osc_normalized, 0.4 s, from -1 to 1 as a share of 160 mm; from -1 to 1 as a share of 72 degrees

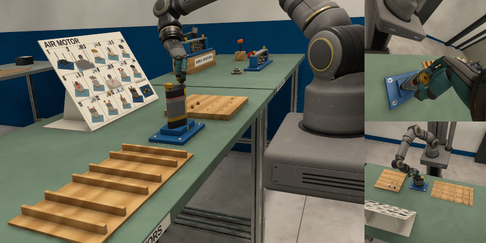R 454 -65 134, 0 0 -100, -57 82 0, 19, tips 14 18 91, 14 61 92, 6 37 62. Base. Camera 50 783 306, 41 -86 -29, -91 -42 -5

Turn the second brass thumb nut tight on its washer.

[0.003, -0.002, -0.001, -0.002, -0.004, 0.093, 0.54, 0.000, 0.000, 0.000, 0.000, 0.000, 0.000, 0.000, 0.000, 0.000, 0.000, 0.000, 0.000]
